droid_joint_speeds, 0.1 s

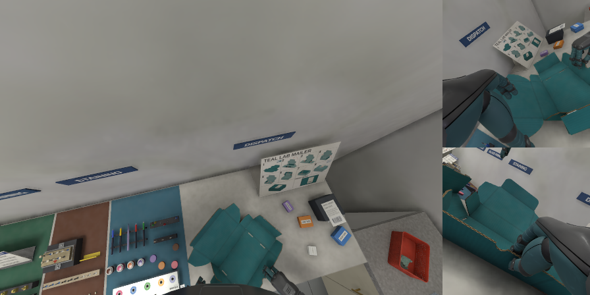R joints -29 54 -77 82 -132 -58 147, -23 -216 48, 32 35 -88, 61 63 48, 0, tips 15 41 124, 25 53 126, 7 54 125, -10 42 56. L joints -43 59 -81 131 -87 -58 85, -47 100 229, 14 -10 -99, -81 56 -17, 88, tips 15 5 125, 23 -98 125, 6 -99 126, -10 -40 67. Torso joints 655. Base. Head 0 66. Camera 220 0 946, 41 0 -91, 0 -100 0

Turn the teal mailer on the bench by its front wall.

[-0.23, -0.11, 0.16, 0.24, 0.46, 0.16, -0.37, 1.00, 0.000, 0.000, 0.000, 0.000, 0.000, 0.000, 0.000, 0.000, 0.000, 0.000, 0.000, 0.000, 0.00, -0.01, 0.00, 0.00, 0.00, 0.00, -0.01, 0.08, 0.000, 0.000, 0.000, 0.000, 0.000, 0.000, 0.000, 0.000, 0.000, 0.000, 0.000, 0.000, 0.000, 0.000, 0.000, 0.00, 0.00, 0.00]
